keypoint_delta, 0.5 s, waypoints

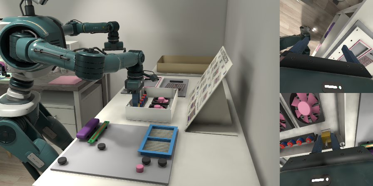R -23 414 1060, 0 100 0, -23 0 -97, 27. L -159 329 1576, 0 100 -1, 100 0 10, 110. Base. Camera 462, -1 32 95, 100 2 0

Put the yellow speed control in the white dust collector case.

R500508499504499517496500488 L499500500 B500500500
